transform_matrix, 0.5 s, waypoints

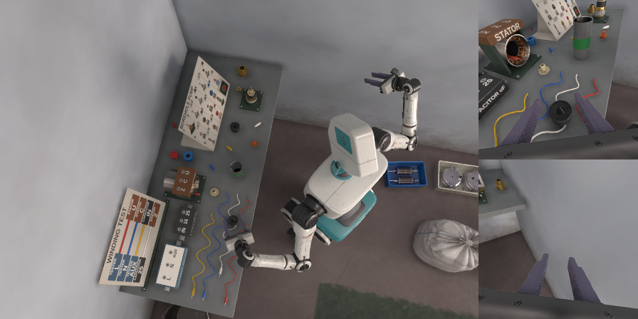R 288 -556 166, 73 -6 -68, -8 -100 0, 41. L 292 458 64, 71 -34 -61, -44 -90 0, 70. Base. Camera 51 539 1912, 23 -17 -96, -71 -70 -4
right matrix: 0.680 -0.081 0.729 0.288 -0.054 -0.997 -0.060 -0.556 0.731 0.002 -0.682 0.166; gripper: 0.041
left matrix: 0.552 -0.435 0.711 0.292 -0.270 -0.900 -0.342 0.458 0.789 -0.003 -0.615 0.064; gripper: 0.070
base: 0.000 0.000 0.000

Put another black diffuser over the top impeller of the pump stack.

right matrix: 0.681 -0.081 0.727 0.288 -0.054 -0.997 -0.060 -0.556 0.730 0.001 -0.684 0.166
left matrix: 0.567 -0.380 0.731 0.298 -0.237 -0.925 -0.298 0.455 0.789 -0.004 -0.614 0.023
